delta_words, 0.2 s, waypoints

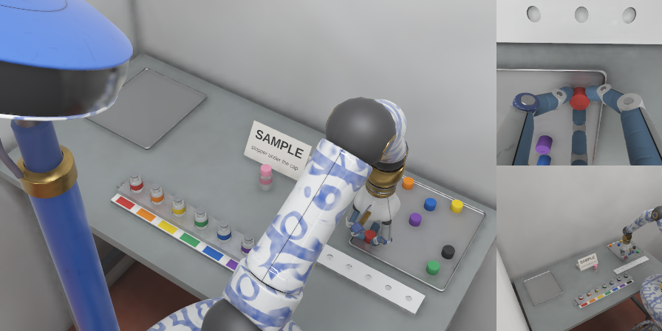R 256 1111 860, 0 100 0, -44 0 90, 19, tips 0 -17 146, 15 9 147, -16 9 146. Base. Camera 1134, 0 72 69, 100 0 0

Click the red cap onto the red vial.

R right 0 close 15t500508496i489494494m511494495 B500500500
